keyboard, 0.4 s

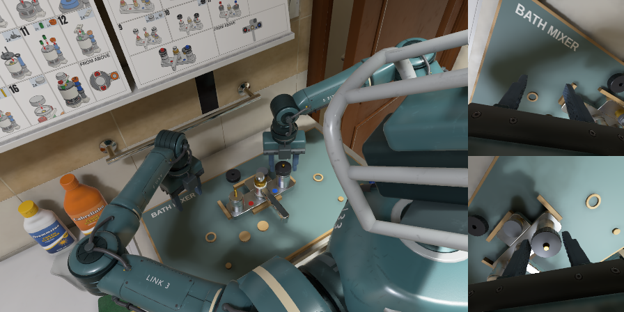R 76 720 640, 0 100 0, 100 0 -4, 53. L -193 721 545, 0 100 0, 68 0 74, 61. Base. Camera 1661, -7 72 69, 100 9 0

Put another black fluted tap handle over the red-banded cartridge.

R> d1 r6 z8 L> d5 f1 w5
